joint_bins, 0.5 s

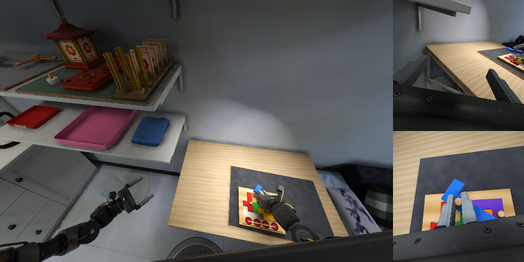R joints -23 43 -30 108 22 -37 -137, 368 -397 108, 70 -11 -70, -15 -99 0, 13. L joints 15 47 -75 77 26 38 -137, 440 232 158, 58 -81 -7, -82 -58 -3, 110. Torso joints 945. Base. Camera 130 -8 882, 69 -7 -72, -10 -100 0

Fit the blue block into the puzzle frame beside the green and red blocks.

114 153 111 136 108 173 109 18 128 128 128 128 128 128 128 255 128 128 128 128
